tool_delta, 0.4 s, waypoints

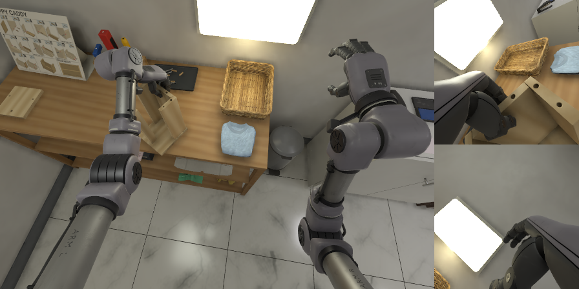R 294 358 362, 4 68 74, -9 -73 68, 68, tips 15 5 124, 24 88 125, 5 89 125, -15 89 122, -37 88 109. L -214 600 492, 0 100 1, -74 1 -68, 8, tips 16 -34 124, 21 -58 126, 5 -57 125, -11 -55 121, -29 -54 108. Base. Head 0 66. Camera 1609, 0 91 41, 100 0 0

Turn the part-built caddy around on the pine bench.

R500500500500500500501t500500500i500500500m500500500r500500500l500500500 L524504500500501536492t504457474i498529485m500512493r500503498l499500500 B500499500
